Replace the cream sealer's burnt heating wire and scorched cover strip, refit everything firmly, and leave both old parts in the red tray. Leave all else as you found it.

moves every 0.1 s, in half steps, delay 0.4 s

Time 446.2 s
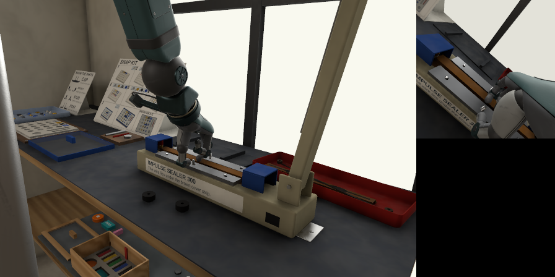C517 R493564405494600505563500578015t517526607i518566608m506545563e458435342

Rm500500504
Rm500500503
hold
hold
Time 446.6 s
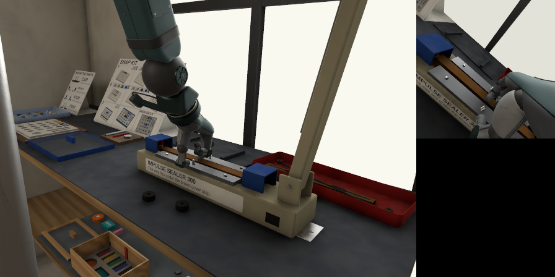C517 R493564405494600505563500578018t517524607i517569608m506544568e458435342

R500484500
R500470500
R500464500
R500468500
R500480500
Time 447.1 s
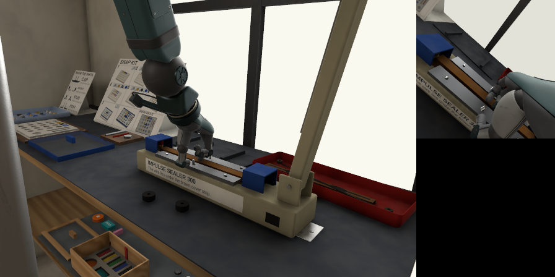C517 R493564405494600505563500578017t517525607i517569608m506543574e458435342

hold
hold
hold
R500488500
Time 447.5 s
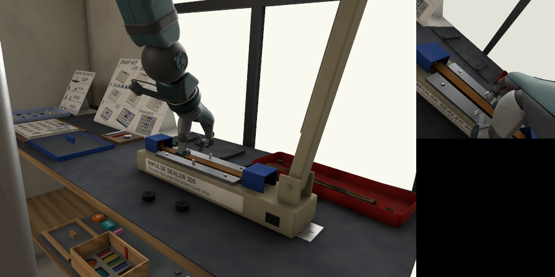C517 R493557405494600505563500578017t517525607i517569608m506543574e455431338

R500476500
R500472500
R498474501
hold
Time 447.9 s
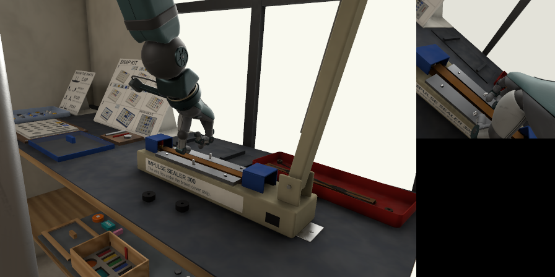C517 R493557405494600505563500578017t517525607i517569608m506543574e455431338

R500494500
hold
hold
hold
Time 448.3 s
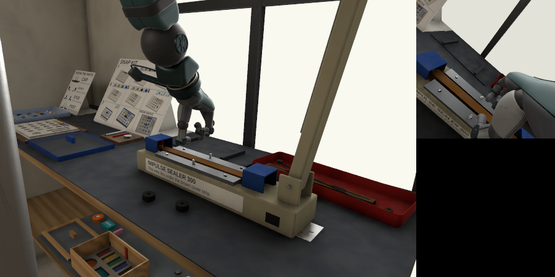C517 R493551405494600505563500578017t517525607i517569608m506543574e453428335

Rt501498503i500504505m500500504
Rt501488513i501515515m499505523
Rt500475517i502528516m498529544
Rt498468512i504529510m498552544
Rt499476504i505517502m498552527
Rt498488500i505507500m503538508
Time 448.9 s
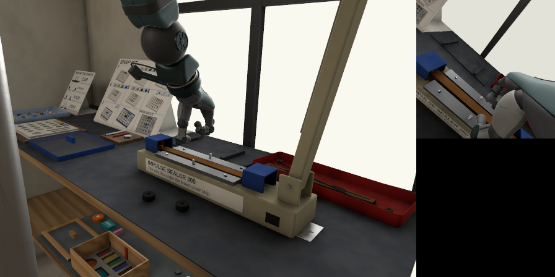C517 R493551405494600505563500578019t517523609i517572611m506543577e453427334

Rt499494499i504504499m503519500
hold
Rm501503500
R500498496
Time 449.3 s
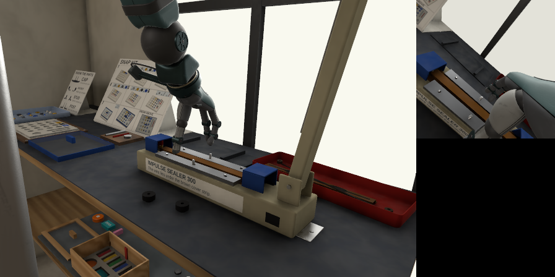C517 R493551405494600505563500578091t516492624i521602625m504594626e453427334

R503488486500502500500
R507482467499504498500
R514488436498506497500
R520496413497508495500
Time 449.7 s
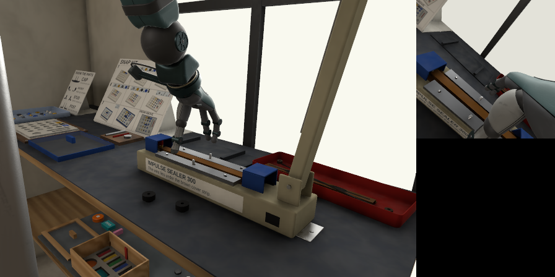C517 R493551405494600505563500578096t515488623i524606624m507606625e453427334

R523500402495510496500
R523500399495510496500
R523500402495512496500
R523500409495510496500
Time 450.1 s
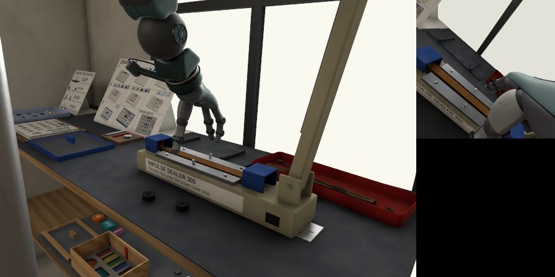C517 R495548396496600504565500576096t515487623i524606624m507606625e452424330

R519500430496508498500
R515500453496506498500
hold
R503500491
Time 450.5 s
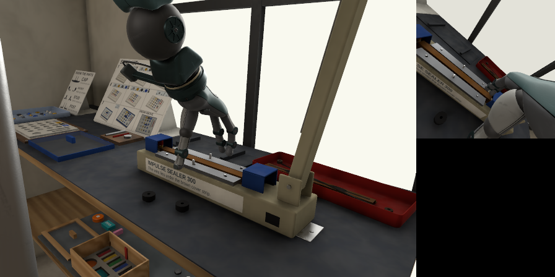C517 R500548375499600502571500570096t515487623i524606624m507606625e452420321

hold
hold
B502500500
B512500500
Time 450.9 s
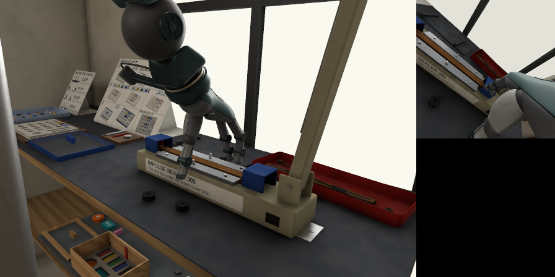C517 R502548367500600500573500568096t515487623i524606624m507606625e452418316

B528500500
B541500500
B544500500
B536500500
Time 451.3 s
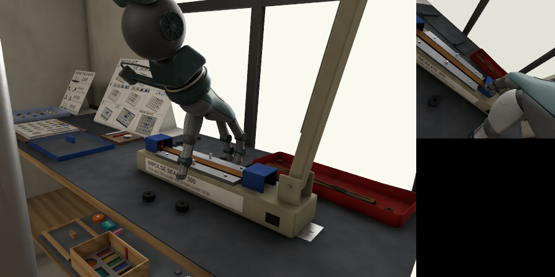C517 R502548367500600500573500568096t515487623i524606624m507606625e452418316

B521500500
hold
R503500498
hold
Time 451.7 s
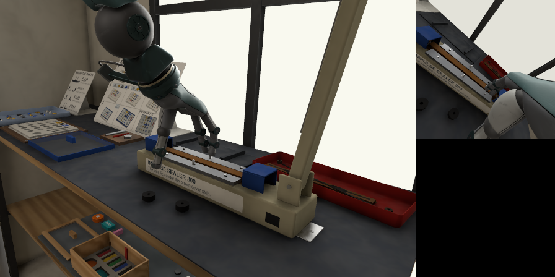C517 R489548379500600500573500568096t515487623i524606624m507606625e441418326

hold
hold
hold
hold
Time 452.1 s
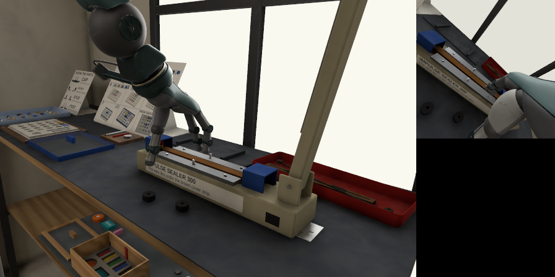C517 R487548380500600500573500568096t515487623i524606624m507606625e437418330

hold
R505506508t500507502i500490502m500493500
R513516516t500512502i500485502m500488500
R511538514t500511501i500486501m500489500
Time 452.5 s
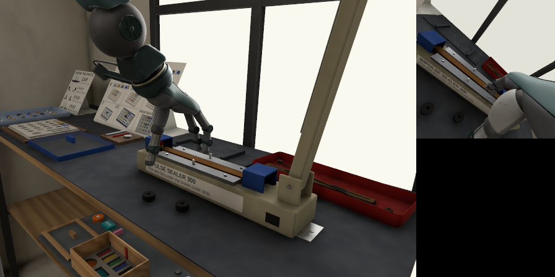C517 R487548380500600500573500568096t515487623i524606624m507606625e437418330

R505556508t500511500i500491499m500489500
R501562502t500509499i500492499m500488500
R500558500t500511500i500490500m500488500
R500546500t500512500i500488500m500488500
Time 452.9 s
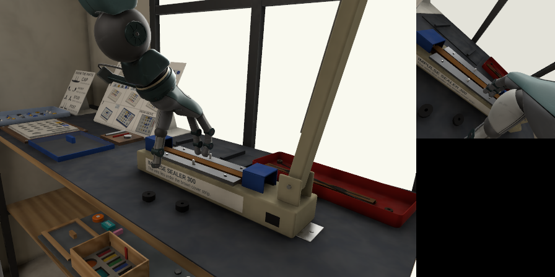C517 R489551382500600500573500568085t516496625i524594626m507598625e439420331

R498532501t500512500i500488500m500488500
R500516500t500510500i500495500m500495500
Rt500503500i500496500m500494500
Rt500503500m500497500
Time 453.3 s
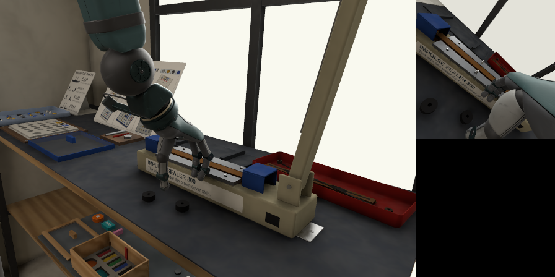C517 R489563383500600500573500568060t516508624i524583626m507584626e447427339

R498500501500500500500t499500500m500499500
R498502501t500503500m500499500
R500514500t500503499i500498499m500498499
R500528500t500501500i499500500m500499500
